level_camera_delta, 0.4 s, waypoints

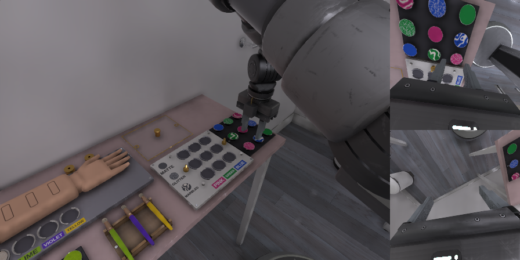R 472 292 784, 0 100 0, -89 0 -45, 110. L 187 447 553, 0 100 0, 68 0 -73, 43. Base. Camera 521, 1 63 78, 100 -2 0

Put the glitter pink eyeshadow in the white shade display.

R500500500 L500519493500500500500 B500500500
